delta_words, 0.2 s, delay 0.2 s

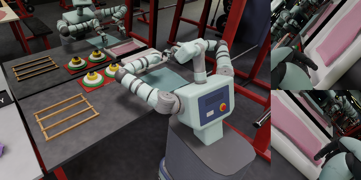R 236 775 1364, -13 98 17, -57 -22 80, 33, tips 13 8 105, 13 71 105, 5 37 62. L 54 775 1235, -13 98 18, 57 22 -79, 34, tips 13 -8 105, 13 -71 105, 5 -36 62. Base. Camera 840, -1 63 78, 100 1 0

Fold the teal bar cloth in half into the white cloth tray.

R right 41 down 3 near 95 tipnear 6 cw 1 tipright 5 open 1t500500500i500500500m500500500 L right 36 down 1 near 90 tipnear 7 cw 2 tipright 5t500500500i500500500m500500499 B500500500
